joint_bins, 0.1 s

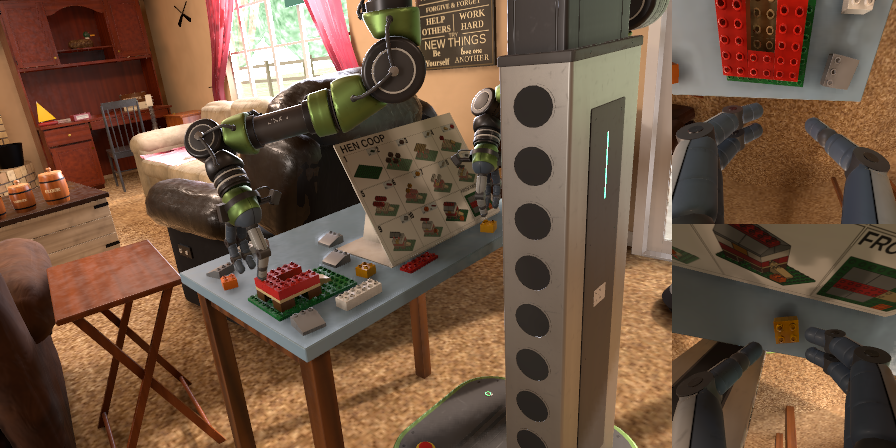R joints -4 -37 100 39 -78 62, 147 -147 65, -1 0 -100, 31 -95 0, 43, tips 0 -31 145, 12 29 147, -12 29 147. L joints 44 -7 89 -30 -109 -50, 244 449 111, 0 -1 -100, -100 5 0, 42, tips 0 30 146, 12 -29 146, -12 -29 147. Torso joints 796. Base. Camera -511 834 462, 74 -58 -33, -65 -75 -13

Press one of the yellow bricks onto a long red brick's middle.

128 128 128 128 128 128 87 128 128 128 128 128 128 128 128 128 128 128 128 128 128 128 86 128 128 128 128 128 128 128 128 128 128 128 128 128
